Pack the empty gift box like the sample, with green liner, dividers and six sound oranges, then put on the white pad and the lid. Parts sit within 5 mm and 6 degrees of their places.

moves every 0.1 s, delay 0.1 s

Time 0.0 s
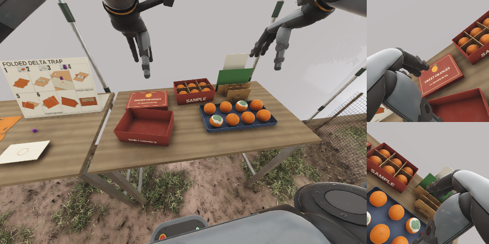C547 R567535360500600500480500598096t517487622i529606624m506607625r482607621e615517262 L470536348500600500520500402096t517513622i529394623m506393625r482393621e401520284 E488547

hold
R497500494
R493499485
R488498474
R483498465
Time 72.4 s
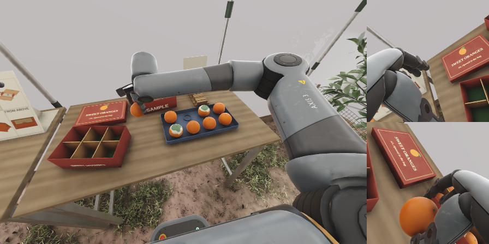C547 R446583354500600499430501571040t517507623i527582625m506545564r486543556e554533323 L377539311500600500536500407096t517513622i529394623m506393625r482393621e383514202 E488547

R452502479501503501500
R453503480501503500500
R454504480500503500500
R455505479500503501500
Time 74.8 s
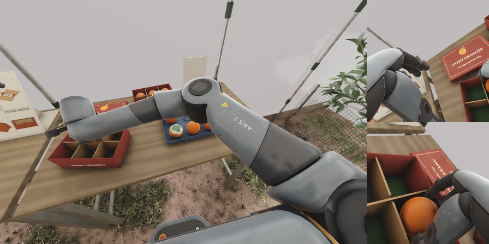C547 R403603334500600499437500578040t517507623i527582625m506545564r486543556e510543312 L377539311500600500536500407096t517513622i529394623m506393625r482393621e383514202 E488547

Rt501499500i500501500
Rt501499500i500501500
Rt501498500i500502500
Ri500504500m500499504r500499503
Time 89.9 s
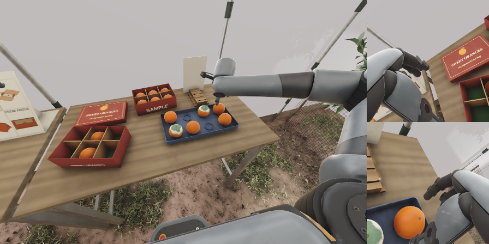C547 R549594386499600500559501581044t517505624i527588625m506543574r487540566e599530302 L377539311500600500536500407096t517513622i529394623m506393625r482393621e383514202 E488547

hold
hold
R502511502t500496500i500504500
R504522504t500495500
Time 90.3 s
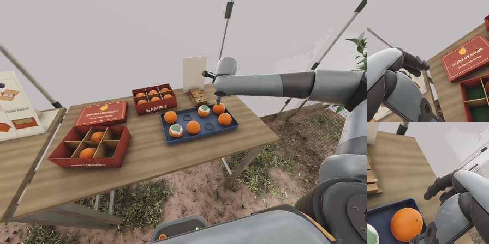C547 R550594387499600500560501580044t517505624i527588625m506543574r487540566e599530302 L377539311500600500536500407096t517513622i529394623m506393625r482393621e383514202 E488547

R504527503
R502527501
R501525500e497506504
R500521500
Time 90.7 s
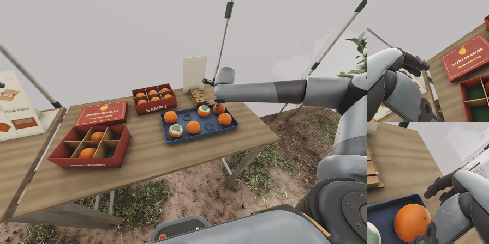C547 R551605388499600499560501580050t517501624i528591625m506543574r487540566e599535304 L377539311500600500536500407096t517513622i529394623m506393625r482393621e383514202 E488547

R499511500501500500500
R500504499
hold
hold
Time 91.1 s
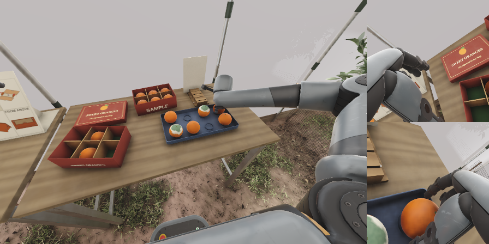C547 R551610388499600500560500580050t517501624i528591625m506543574r487540566e598536305 L377539311500600500536500407096t517513622i529394623m506393625r482393621e383514202 E488547

Rt500501500i500498500
Rt500504500i500496500
Ri500496500
Rt500503500i500496500
Rt500498500i500496500
Ri500496500
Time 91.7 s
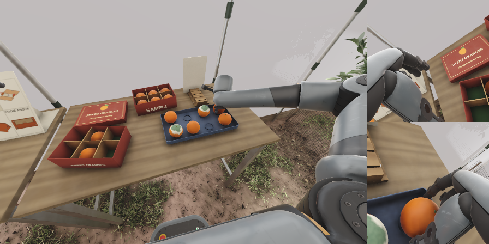C547 R551610388499600500560500580045t517504624i527587625m506543574r487540566e598536305 L377539311500600500536500407096t517513622i529394623m506393625r482393621e383514202 E488547

Ri500496500
Rt500499500i500495500
Ri500499500
Rt500504500i500497500r500500499
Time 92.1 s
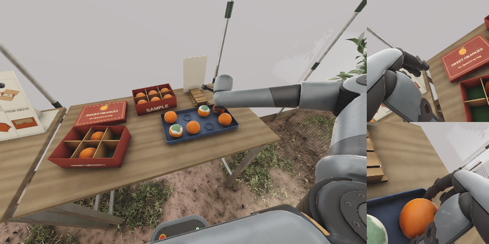C547 R551610388499600500560500580046t517501624i527583625m506543574r487540566e598536305 L377539311500600500536500407096t517513622i529394623m506393625r482393621e383514202 E488547

Rt500509500i499493499m500500497r500500497
Rt500512501i499489499
R500498500m500500497r500500497
R500490500t501512500i499488499m500500497r500500497
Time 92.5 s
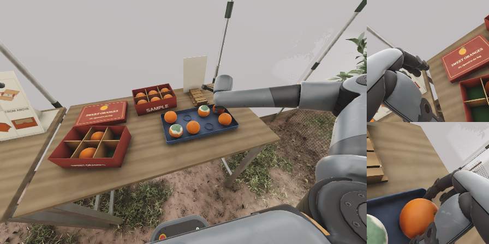C547 R551610388499600500560500580042t516504624i527581625m506544572r487540564e598536305 L377539311500600500536500407096t517513622i529394623m506393625r482393621e383514202 E488547

R500480500m500500497
R500472500m500500497r500500497
R498468499m500500497r500500497
R490465495500496499500
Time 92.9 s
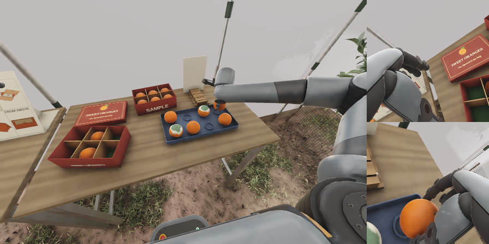C547 R551602388499600500560500580041t516505624i527580625m506544568r487540560e599534303 L377539311500600500536500407096t517513622i529394623m506393625r482393621e383514202 E488547

R478465491500492499500t502511500m500500497r500501498
R465473486500489499500e494488502
R455482482499487500500
R450488480499485500500m500501498r500501499
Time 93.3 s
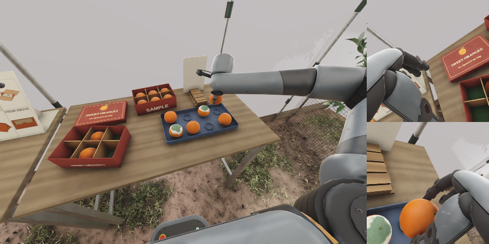C547 R540589383500600500549499587041t516505624i527580625m506544565r487541558e598529303 L377539311500600500536500407096t517513622i529394623m506393625r482393621e383514202 E488547

R450491480500485500500
R451493480500486500500e485496511
R451493480500486501500e482495512
R450495480499486501500e481497513
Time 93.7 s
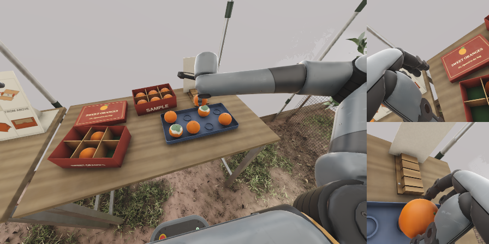C547 R518585374500600500529500596042t516505624i527580625m506545564r487542557e593527307 L377539311500600500536500407096t517513622i529394623m506393625r482393621e383514202 E488547

R450495480500485500500e478499514
R450496480500485500500e476499514
R450497480500486501500e476499513
R450498480500486501500e473500513
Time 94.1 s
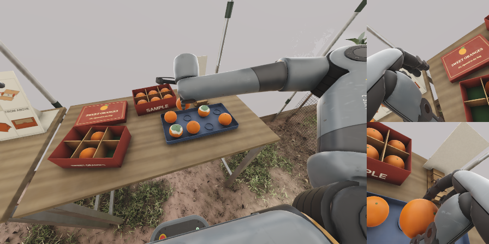C547 R496583365500600500507500600042t516505624i527580625m506545564r487542557e584526313 L377539311500600500536500407096t517513622i529394623m506393625r482393621e383514202 E488547

R450498480500485500500e471499512
R450498480500485500500
R450499480500486500500
R450499480500486501500
